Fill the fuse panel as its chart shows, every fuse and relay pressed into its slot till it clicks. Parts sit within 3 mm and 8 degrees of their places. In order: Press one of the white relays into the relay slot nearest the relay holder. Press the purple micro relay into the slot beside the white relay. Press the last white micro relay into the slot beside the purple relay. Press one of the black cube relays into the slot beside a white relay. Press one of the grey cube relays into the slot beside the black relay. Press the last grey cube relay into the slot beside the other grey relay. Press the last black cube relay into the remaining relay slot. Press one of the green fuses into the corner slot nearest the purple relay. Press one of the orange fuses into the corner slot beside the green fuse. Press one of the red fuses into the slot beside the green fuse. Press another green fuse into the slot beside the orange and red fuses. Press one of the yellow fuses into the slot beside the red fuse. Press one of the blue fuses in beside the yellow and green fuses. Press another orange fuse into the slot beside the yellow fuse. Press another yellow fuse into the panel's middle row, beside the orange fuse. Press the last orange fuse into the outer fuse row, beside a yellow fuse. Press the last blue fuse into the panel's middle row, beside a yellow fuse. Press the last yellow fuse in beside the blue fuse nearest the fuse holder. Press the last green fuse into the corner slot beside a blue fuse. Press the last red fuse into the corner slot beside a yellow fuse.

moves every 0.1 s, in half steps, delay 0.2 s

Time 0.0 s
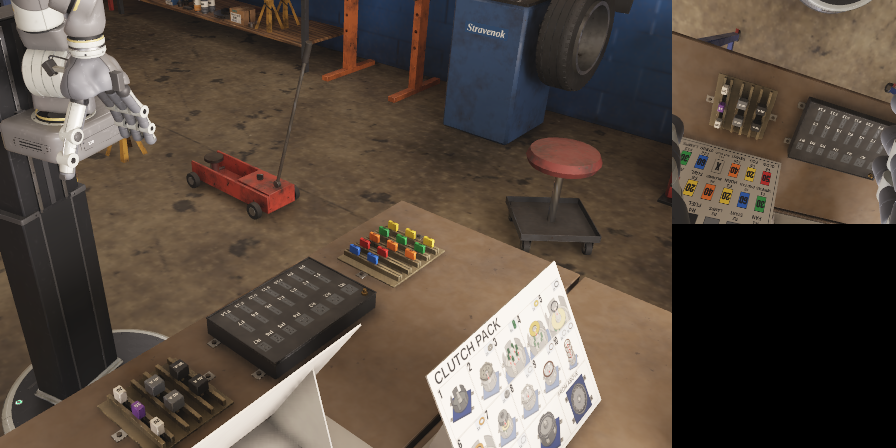C531 R396635535500600500545500589152t500408676i530590678m500590678r470590678e342540614

hold
Ri500503499r500503499
Ri500513494r500513494
Ri500520490r500520490
Ri500528483r500528483
Ri500521485r500521485
Ri500511491r500511491
Ri500505496r500505496
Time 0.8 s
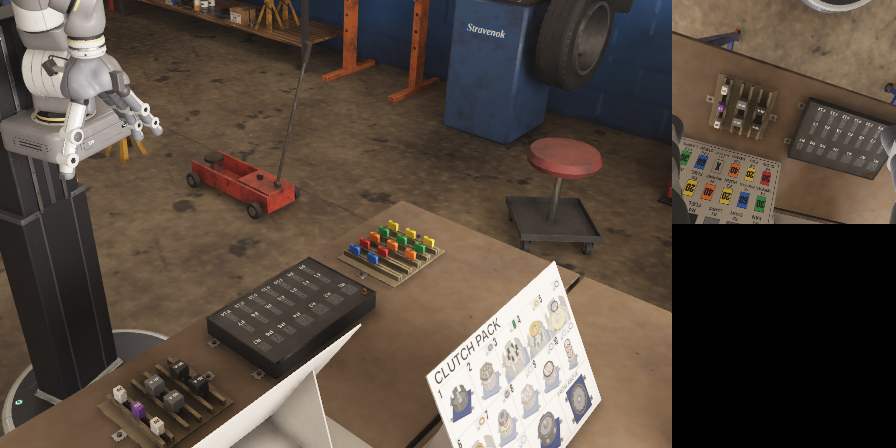C531 R396635535500600500545500589152t500407676i530619662m500590678r470619662e342540614

Ri500503497r500503497
hold
Ri500505496r500505496 B504500502
Ri500507494r500507494 B515500508
B529500515
B541501522
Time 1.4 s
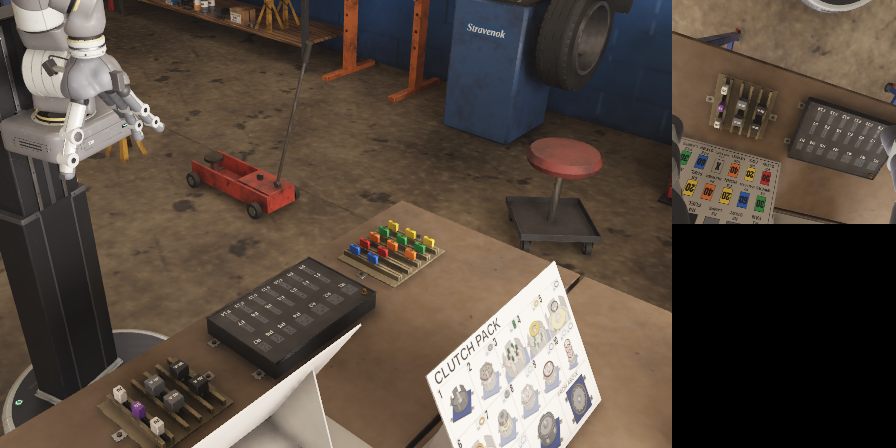C531 R397635535500600500545500590152t500407676i530619662m500590678r470619662e344540613

Ri500503497r500503497 B550501528
B556502530
R502500502 B559502531
Ri500503497r500503497 B558502529
B552501526
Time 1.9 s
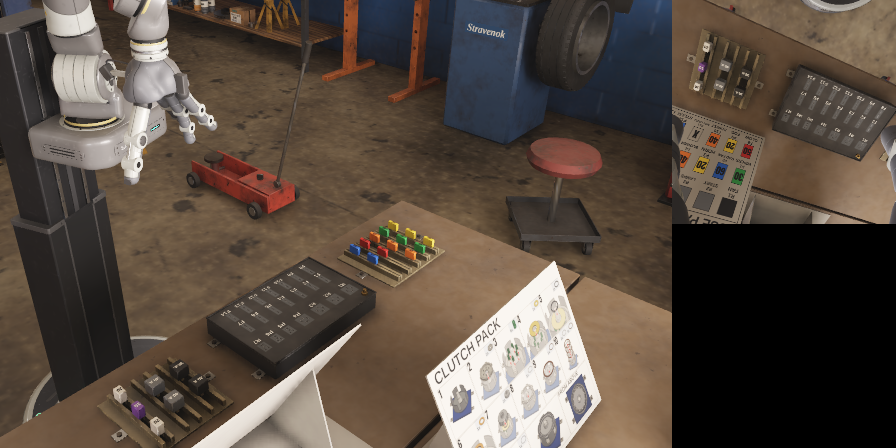C531 R431635532500600500535500594152t500407676i530622659m500590678r470622659e373540604

R496498500 B543501522
B531501517
R494498501 B518500510
hold
hold
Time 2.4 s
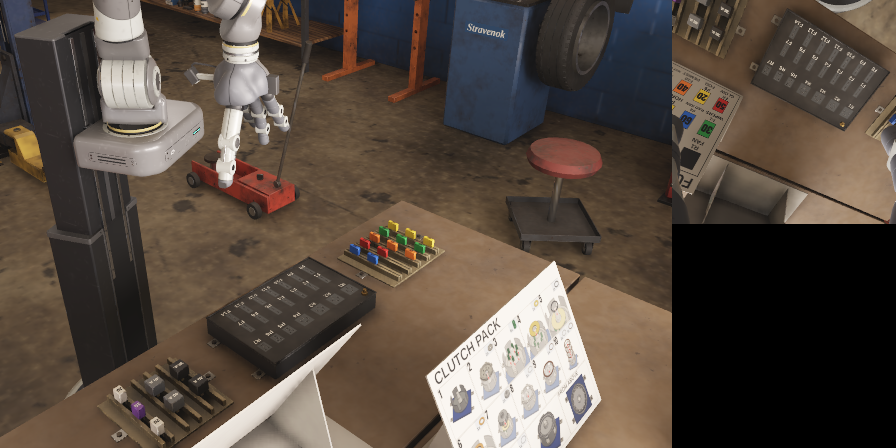C531 R463635532500600500527500596152t500407676i530622659m500590678r470622659e395540599

hold
hold
hold
hold
hold
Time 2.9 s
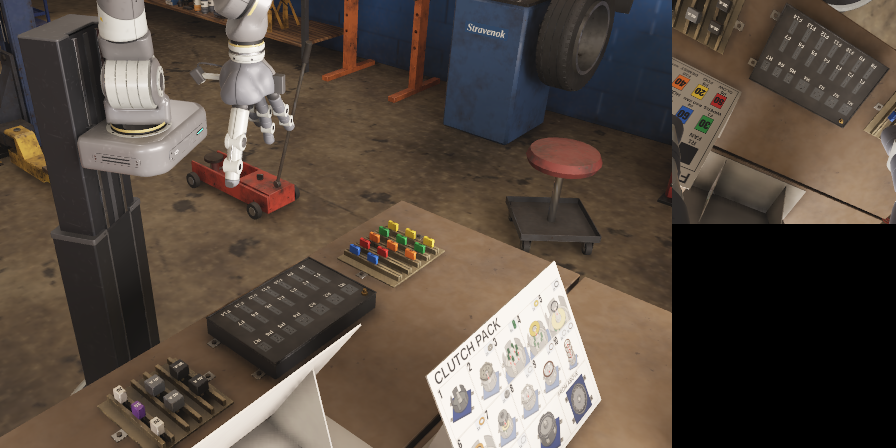C531 R463635532500600500527500596152t500407676i530622659m500590678r470622659e395540599

R495508492500514500500t500507500i500503498m500493500r500503498
R491520485500528500500t500512500m500488500
R483530473500532498500t500511500m500489500
R479538466500532498500t500509499m500490499
R474546460500532498500t500507499m500489499
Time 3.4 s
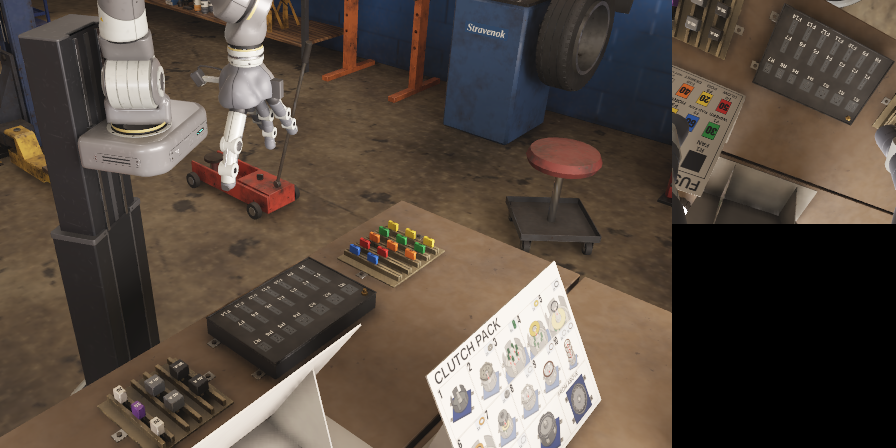C531 R462638529500600500540500592141t500416677i530624658m500580679r470624658e395541596

R472552458500532498500t500507500m500489500
R472552456500532498500t500507500m500488500
R470550455500532498500t500507500m500488500
R472550456500532500500t500508500m500488500
R472550456500532500500t500508499m500488500
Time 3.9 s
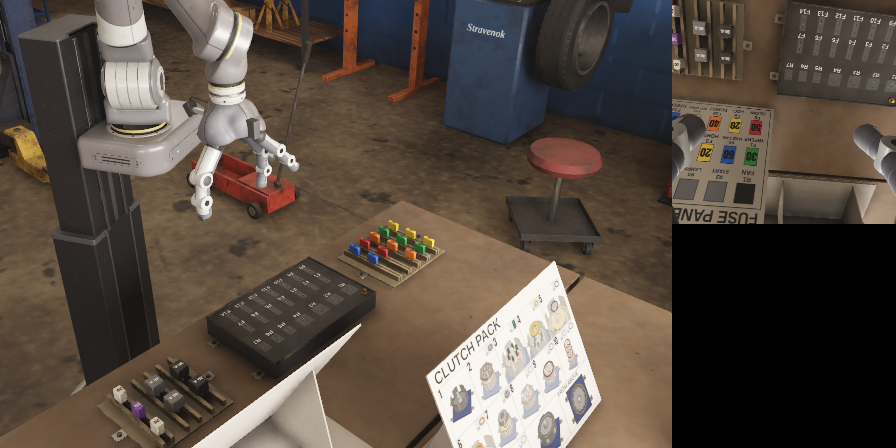C531 R454651518502600501567498574113t500427676i530625657m500563678r470625657e395544586

R472550456498532498500t500508499m500488500
R472552456498532498500t500509500m500488500
R472552456500532498500t500509500m500488500
R472552454500532498500t500510500m500488500
R472550454498532498500t500510500m500488500
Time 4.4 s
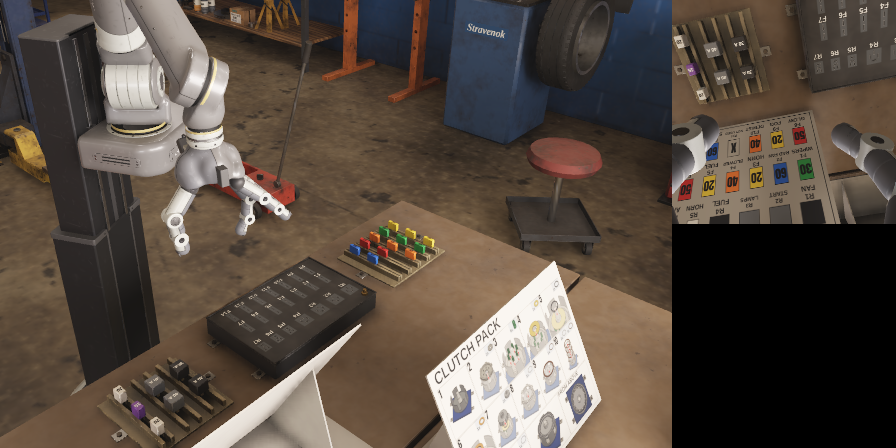C531 R446666506503600500587498550084t500438676i530625657m500545678r470625657e394550575

R472550458498532500500t500510500m500488500
R472550458498532500500t500512500m500489500e494528460
R472550456498532498500t500512500m500495500e492528459
R470552457500532498500t500512500m500496500e498530460
R472552456500530498500t500512500
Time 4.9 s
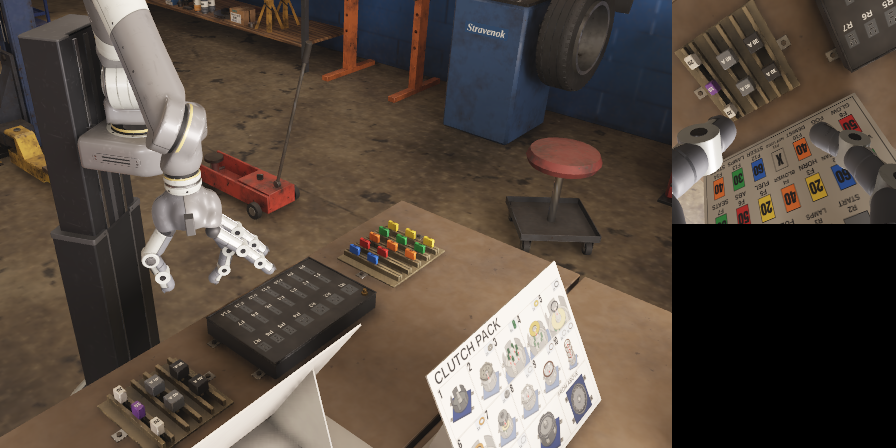C531 R438680493503600499598497520051t500453676i530625657m500528678r470625657e394557563

R474552456498530498500t500512500
R472550456498532498500t500504500m500499500
R472550458500532498500t500506498i500497502m500488496r500497502
R472552458500532500500t500504500i500501500m500499500r500501500
R474556460498532500500t500505500m500502501
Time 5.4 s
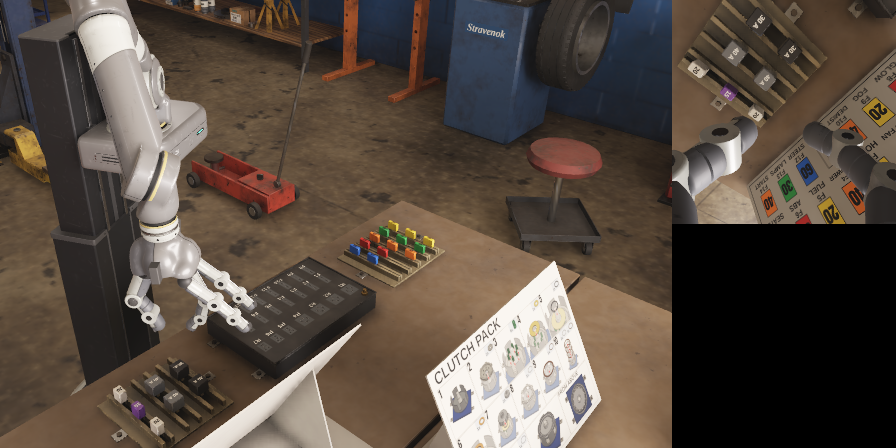C531 R430695481505600499599495489035t500467676i530624657m500525678r470624657e394567552

R476558462498532498500i500502499r500502499
R479560468498532498500t500505498i500497502m500492497r500497502
R481562472498532498500t500501500i500499501m500501500r500499501
R488564477500532498500
R491562485500532500500
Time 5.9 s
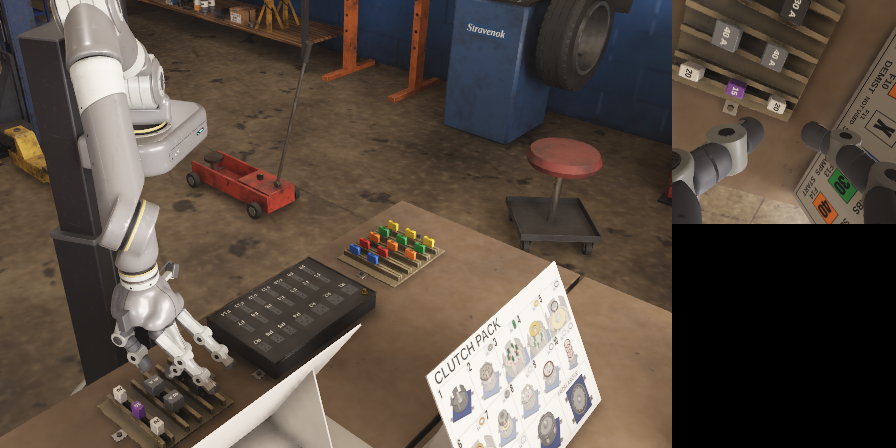C531 R424711470505600498591495458023t500473675i530623658m500520677r470623658e395579542

R493556491498532500500
R498544496498528498500
R500532500498516498500
R500522500498506500500
R500510502
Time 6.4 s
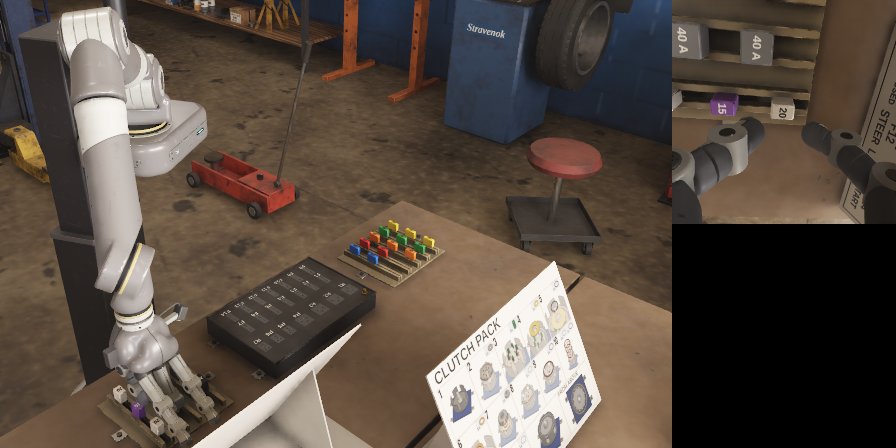C531 R422726467505600496575494434029t500472676i530624657m500524678r470624657e399588537

hold
hold
R498500500
hold
R500500500
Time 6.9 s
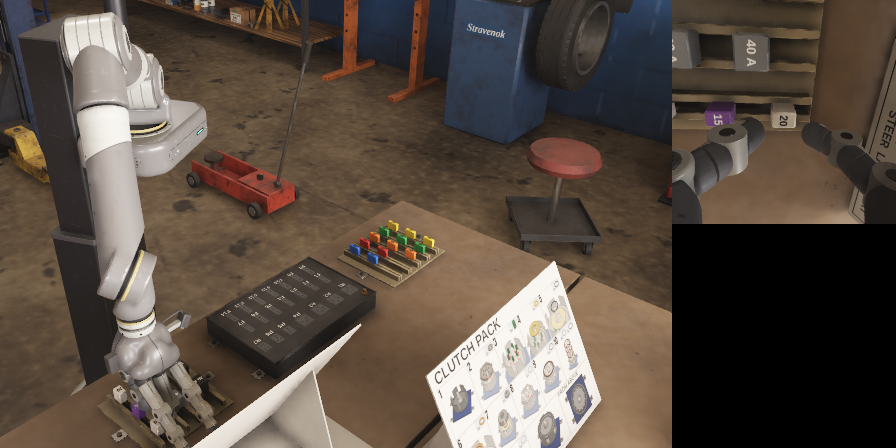C531 R422728467504600496574494433029t500472676i530624657m500524678r470624657e399589537

R500506500
R500518500
R500526498
R502528498
R500522500t500504500m500495500
R500516502
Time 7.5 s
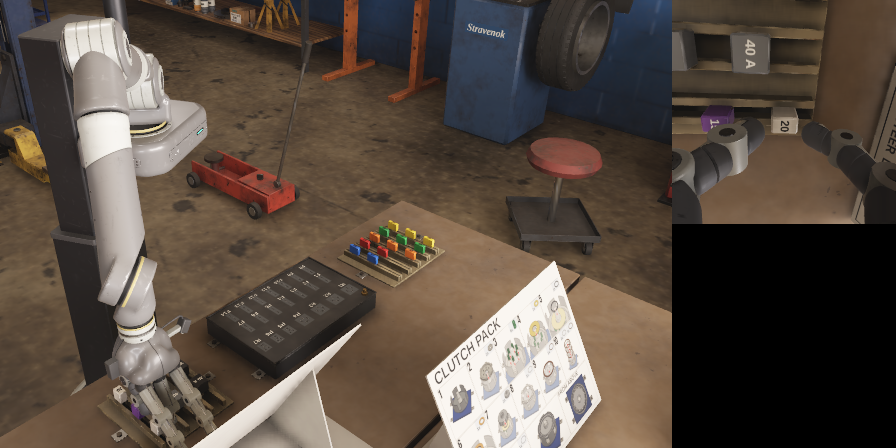C531 R422732467504600496574494433029t500472676i530624657m500524678r470624657e399593535

R500508500t500504500m500495500
R500502500t500504500m500495500
Rt500499500m500499500
Rt500509497i500497503m500484494r500497503
R500488500t500520492i500493506m500470485r500493506
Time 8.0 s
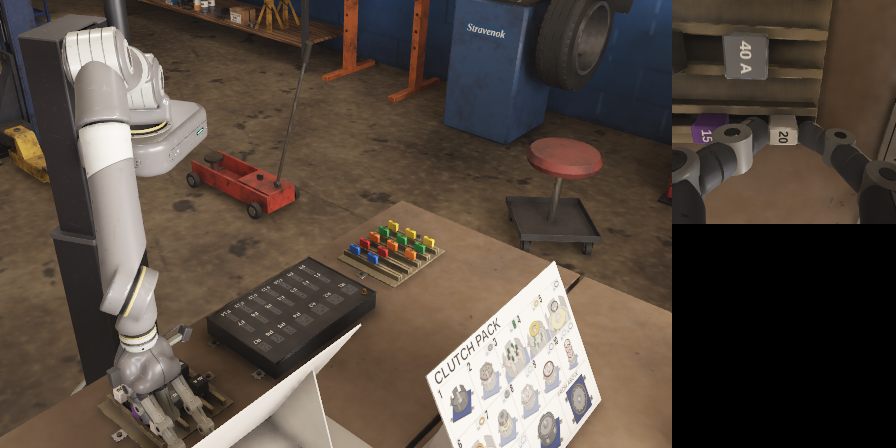C531 R422735467504600496574494433020t500476676i530624657m500520679r470624657e400594534

R500468500t500528487i500493506m500461477r500493506
R505444506i500492506m500462479r500492506
R511422513i500492506m500461479r500492506
R527426534i500492506r500492506
R550452558i500492505r500492505
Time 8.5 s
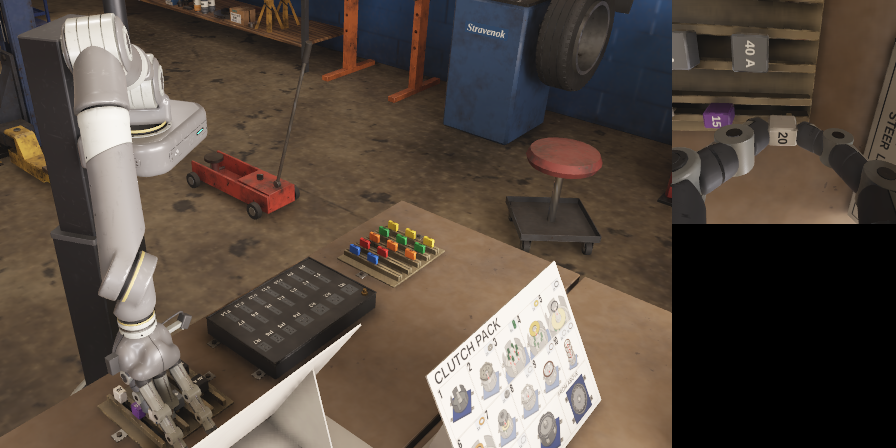C531 R423724468505600495574493433016t500478675i530614665m500517677r470614665e399585539

R565478574502500500500i500492505r500492505
R570492578
R570498580i500493504r500493504
R570500580
R570500580e539480530
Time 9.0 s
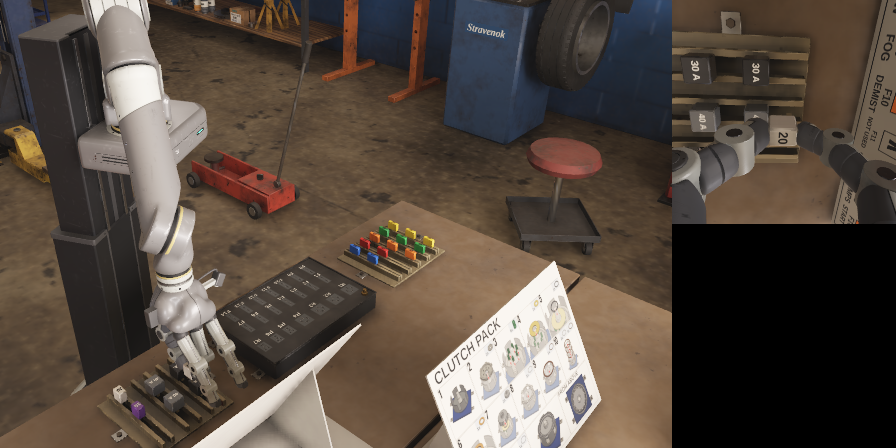C531 R440717487505600495574493433016t500478675i530604672m500517677r470604672e409573549

R572500580i500497501r500497501e539482532
R570500580e543484534
R568502580i500497501r500497501
R561514573i500496501r500496501
R549532556
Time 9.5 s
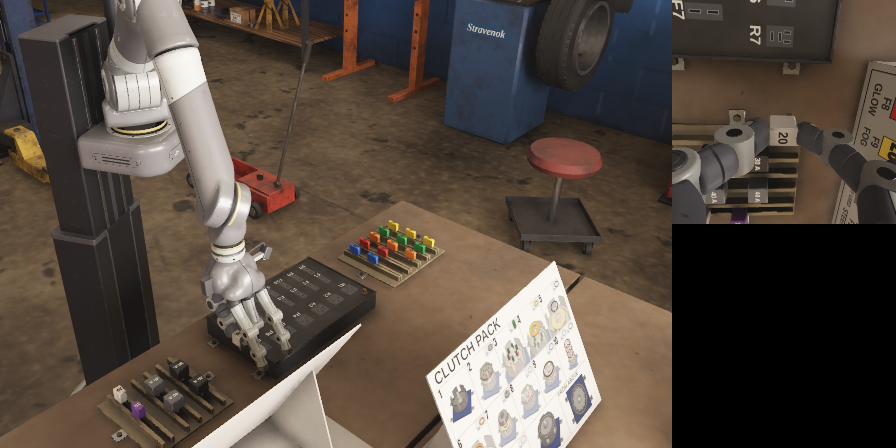C531 R459717509505600496574494433016t500478675i530598675m500517677r470598675e421568559

R531540535502500500500
R511536515
R502522502
R498510500
R500502500
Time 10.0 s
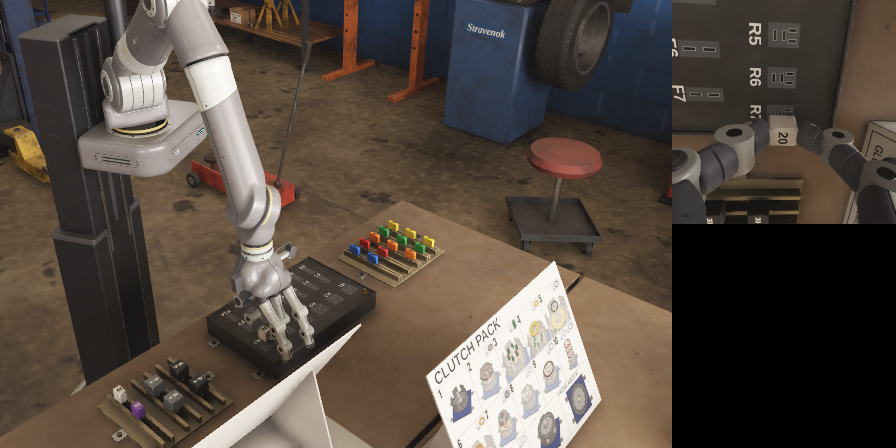C531 R466726518504600496574494433016t500478675i530594676m500517677r470594676e429573559

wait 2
R500502498
R500506496
R500510498
R498512500
R498508500
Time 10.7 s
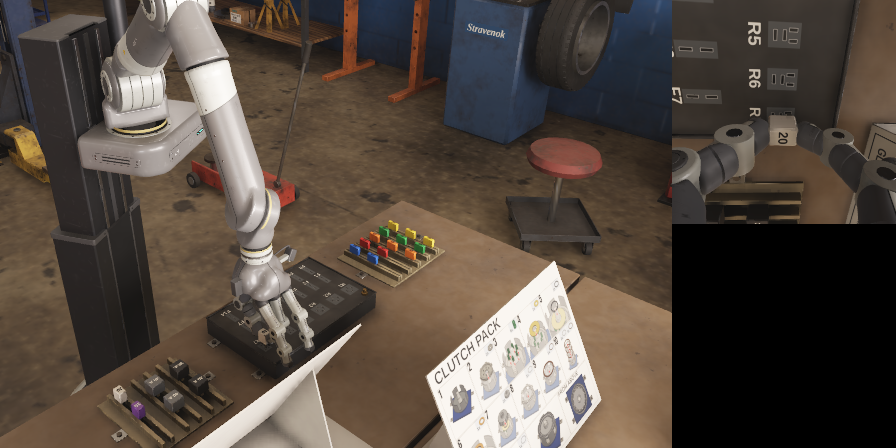C531 R466727517505600496574494433016t500478675i530594676m500517677r470594676e429574558

R500504500
hold
hold
R500510500
R500518500
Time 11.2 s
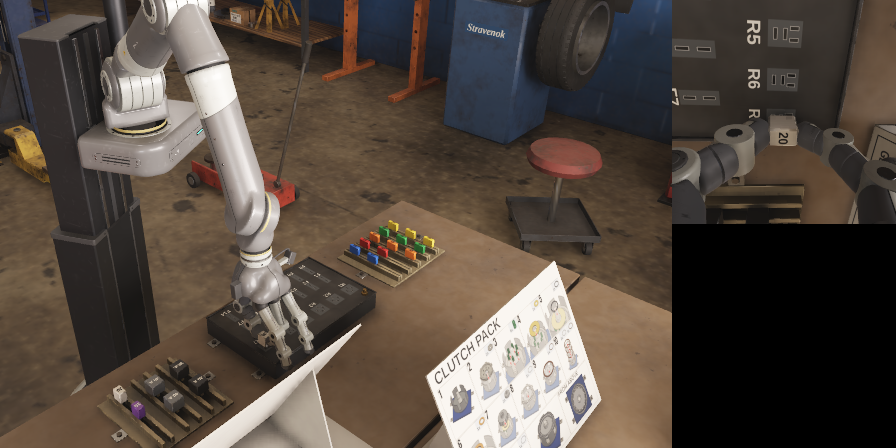C531 R466728517505600496574494433016t500478675i530594676m500517677r470594676e430574558

R500522500
R500524500
R502522500
hold
hold
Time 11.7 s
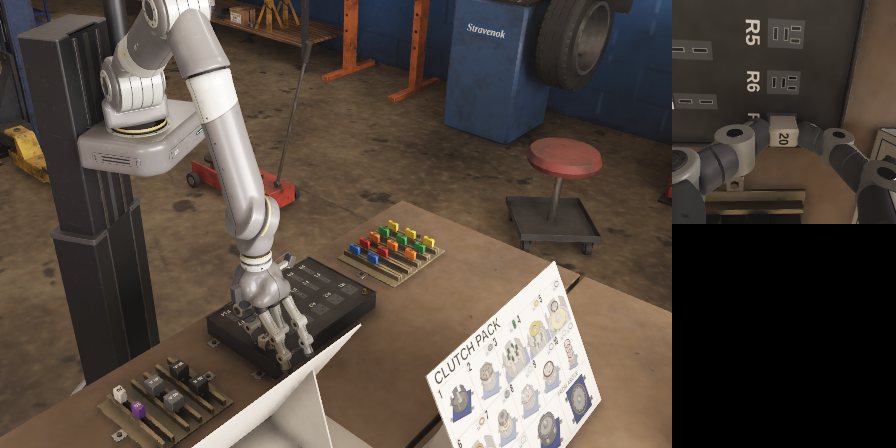C531 R466731517505600496574494433016t500479674i530594676m500517677r470594676e430576557

R500506500t500513495m500479491
R500500500t500500501m500499500
R500498500t500499500m500501500
Rt500498500m500502500
Rt500498499m500502499
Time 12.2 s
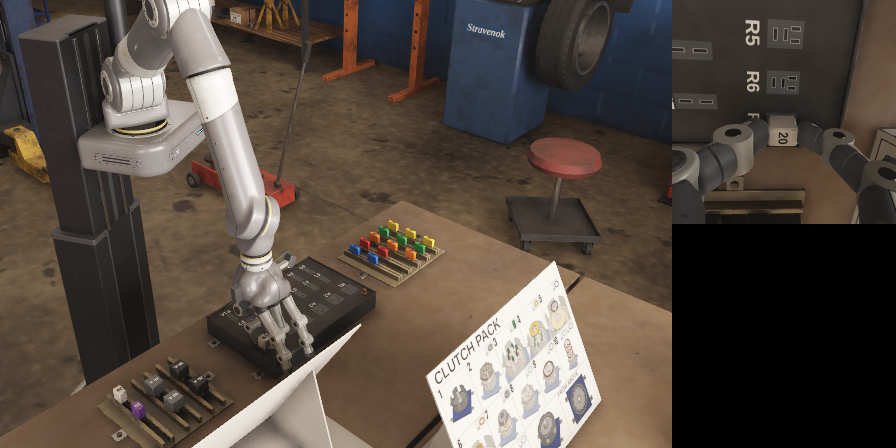C531 R466730517505600496574494433020t500477675i530594676m500519678r470594676e430576557

R500492500i500502499m500502500r500502499
R500468500
R494446497m500501500
R466450475t500500501i500512494m500502500r500512494
R433466452t500499501i500516491m500503500r500516491
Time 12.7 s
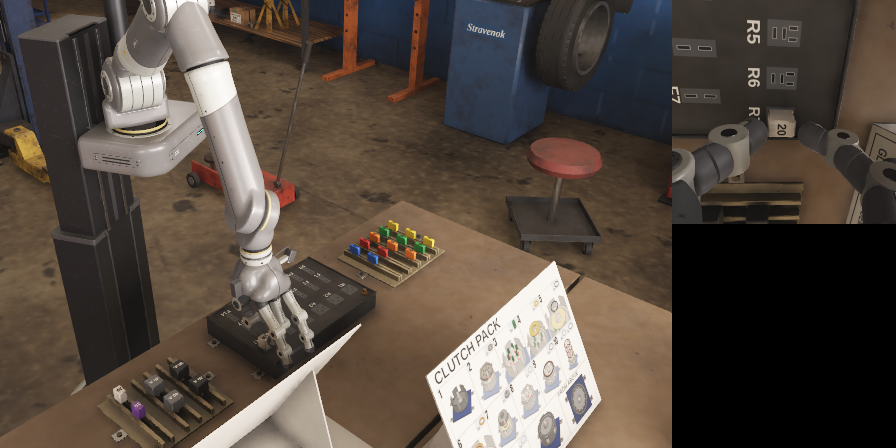C531 R466724517505600496574494433024t500475674i530596675m500522677r470596675e428571560

R416484438500500500500i500521488r500521488
R411496434t500499501i500517489m500502501r500517489
R414500436i500511491r500511491
R414500436i500505495r500505495
R412500436i500504496r500504496
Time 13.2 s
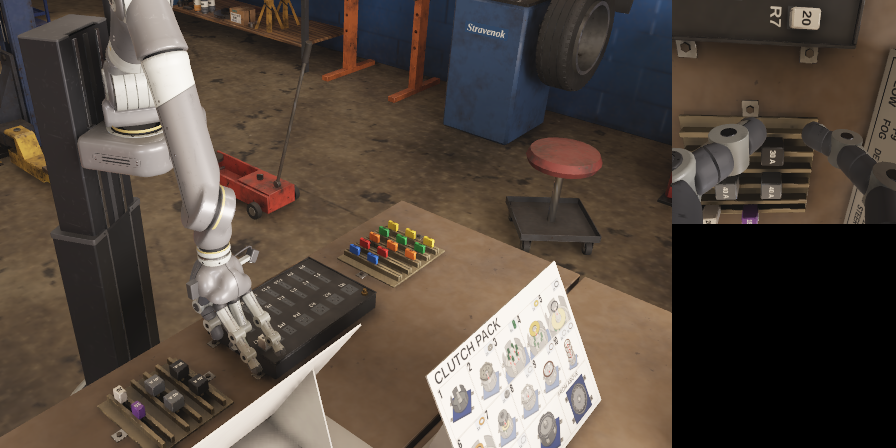C531 R444719501505600496574493433028t500473676i530621660m500525678r470621660e412569554

R411500434i500505496r500505496
R412502436
R414506438i500505496r500505496
R424520445i500502498r500502498
R438534456
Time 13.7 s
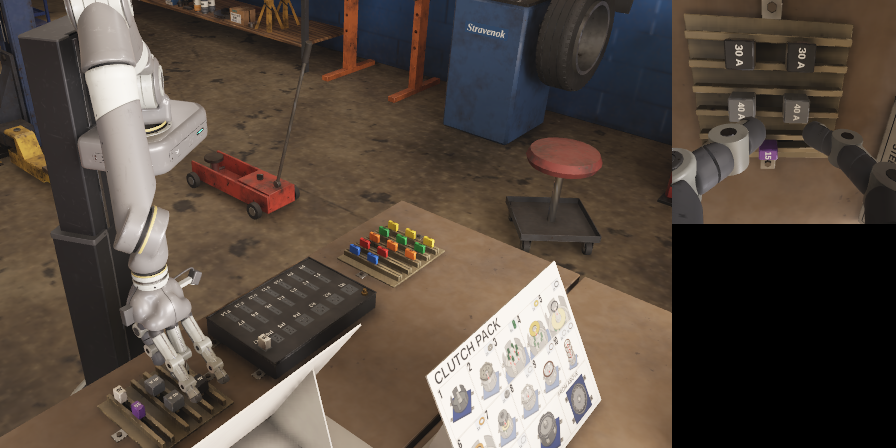C531 R420719483505600496574494434029t500473676i530624657m500525678r470624657e397574546

R463538473i500501499r500501499
R485534489
R498520498
hold
hold
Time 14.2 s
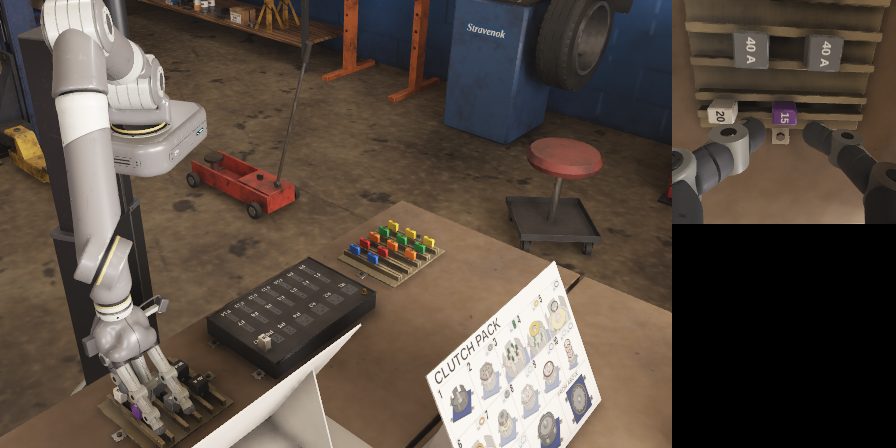C531 R410728477505600496574494433029t500473676i530623659m500525678r470623659e392582540

hold
R504512500
R506524499
R504528500
R500526500t500504500m500495500
R498520502t500505500m500494500
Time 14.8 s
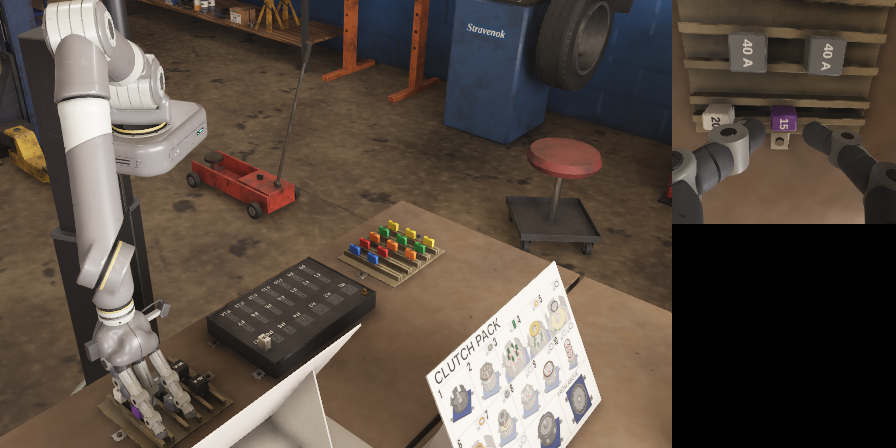C531 R411731476505600496574494433029t500473676i530623659m500525678r470623659e393585538

R500512502t500505500m500494500
R500506500t500505500m500494500
Rt500504498i500501499m500492497r500501499
R500500500t500514494i500498501m500476489r500498501
R500496500t500524489i500495505m500462480r500495505
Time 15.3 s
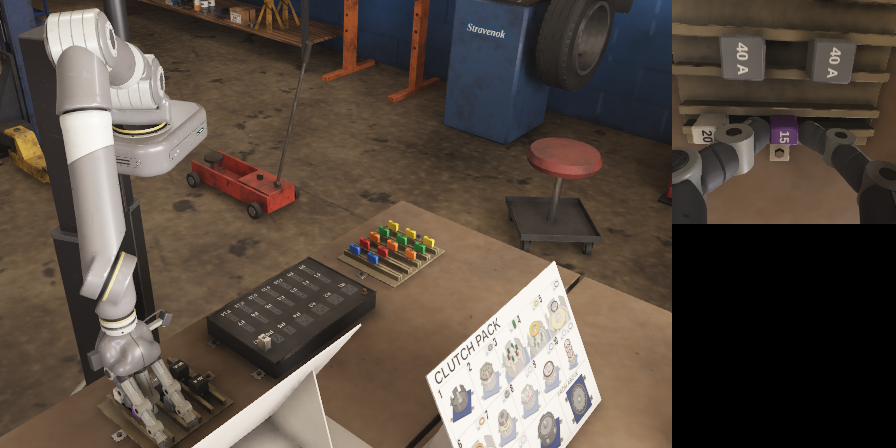C531 R411735477505600496574494433019t500478676i530623659m500520679r470623659e393587537

R500478500t500527487i500492506m500460477r500492506
R502458502i500493505r500493505
R509434509i500492506m500460478r500492506
R520422516i500492505r500492505
R545438534i500492505r500492505
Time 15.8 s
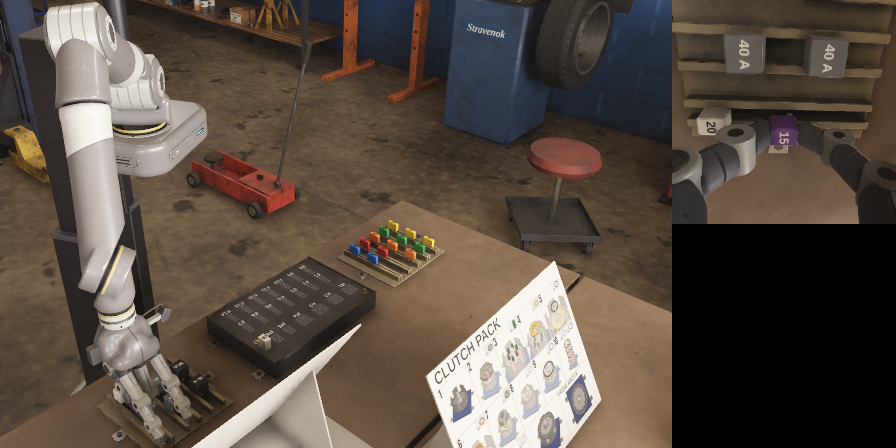C531 R411729477505600496574494433016t500479675i530613666m500518678r470613666e393581541

R567464552
R580486563t500526488i500495503r500495503e541472528
R582496565
R580500565
R580500565
